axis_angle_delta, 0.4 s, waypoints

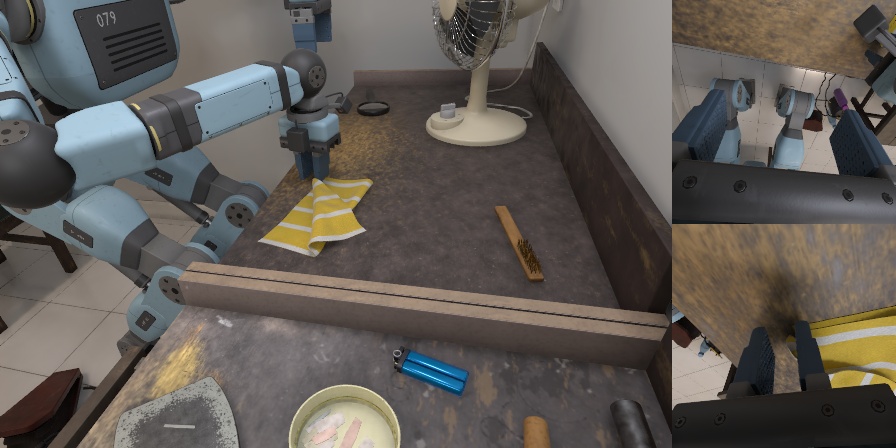R 594 -205 18, 0 -1 -100, 98 -22 0, 22. L 563 -32 211, 0 0 -100, 0 -100 0, 94. Camera 836 -865 357, -25 80 -55, 96 25 -8

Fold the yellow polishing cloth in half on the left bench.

right position: 3.0 -4.0 4.4; rotation: 0.02 0.01 1.00 8.3; gripper: 2.9
left position: 0.0 0.0 0.0
